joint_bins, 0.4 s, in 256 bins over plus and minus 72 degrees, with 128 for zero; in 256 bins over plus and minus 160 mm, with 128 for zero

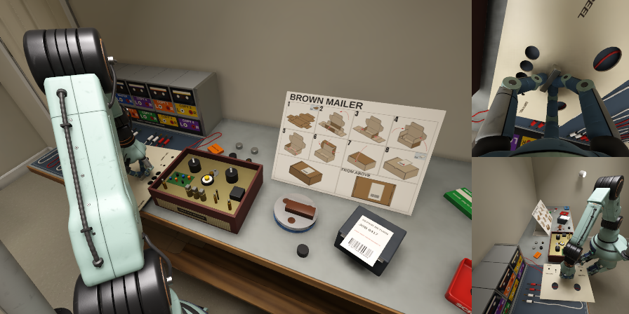R joints -43 28 102 -15 40 -34, 366 340 854, 7 0 -100, 5 100 1, 5, tips 0 -14 145, 6 7 142, -3 7 144. Torso joints 210. Base. Camera -108 -242 1454, 69 31 -65, 33 -94 -8

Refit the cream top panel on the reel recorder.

126 116 122 132 146 124 93 128 128 128 128 128 128 128 128 128 128 128 128 128
